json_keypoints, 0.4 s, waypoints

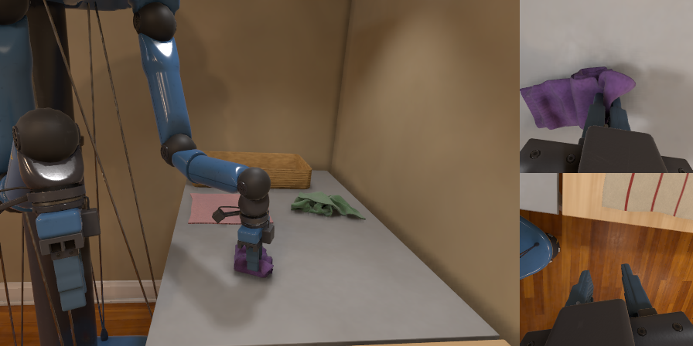R 403 -352 982, 22 -9 -97, 74 -63 23, 40. L 490 81 833, -1 15 -99, 9 -98 -15, 10. Base. Camera 808 -650 1306, -38 88 -28, 91 42 6
{"right": {"points": [377.1, -341.6, 1099.1, 380.8, -333.3, 975.6, 425.7, -371.5, 989.3]}, "left": {"points": [491.0, 62.9, 951.5, 491.7, 66.4, 830.6, 489.0, 95.7, 835.1]}, "base": [0.0, 0.0, 0.000]}

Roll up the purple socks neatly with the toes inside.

{"right": {"points": [376.9, -340.6, 1099.9, 380.7, -332.6, 976.4, 425.6, -370.7, 990.1]}, "left": {"points": [478.6, 132.3, 976.9, 488.1, 81.5, 867.9, 484.4, 105.3, 859.4]}}
